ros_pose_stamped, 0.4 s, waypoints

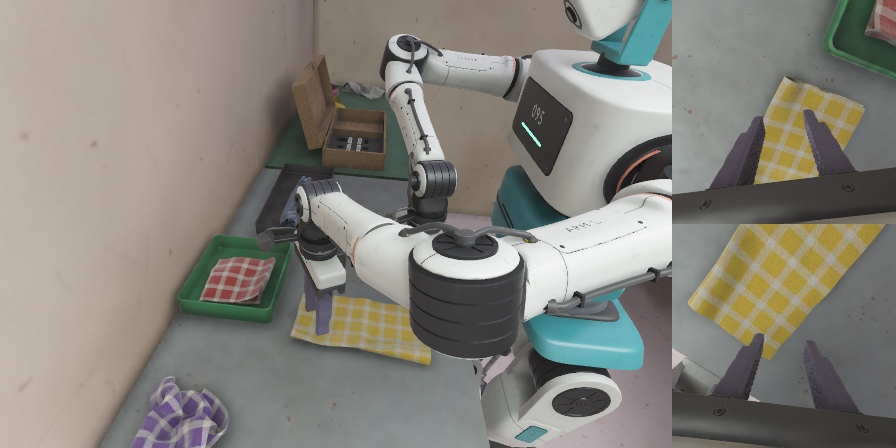R 296 50 62, 0 1 -100, 48 -88 -1, 50. L 476 149 61, 0 0 -100, 48 -88 0, 49. Base. Camera 408 623 624, 7 -81 -58, -99 -12 4
right_pose: {position: {x: 0.2958, y: 0.0495, z: 0.0615}, orientation: {x: -0.969, y: -0.245, z: -0.001, w: 0.003}}
right_gripper: {position: 0.0498}
left_pose: {position: {x: 0.4756, y: 0.1485, z: 0.0613}, orientation: {x: 0.969, y: 0.246, z: 0.002, w: 0.001}}
left_gripper: {position: 0.0487}
base: {forward: 0.0000, left: 0.0000, turn_left: 0.000}

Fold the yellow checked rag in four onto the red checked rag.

right_pose: {position: {x: 0.3404, y: 0.0390, z: 0.0667}, orientation: {x: -0.880, y: -0.475, z: 0.000, w: 0.000}}
left_pose: {position: {x: 0.4304, y: 0.1703, z: 0.0671}, orientation: {x: 0.880, y: 0.475, z: -0.003, w: 0.001}}
base: {forward: -0.0002, left: 0.0000, turn_left: 0.001}
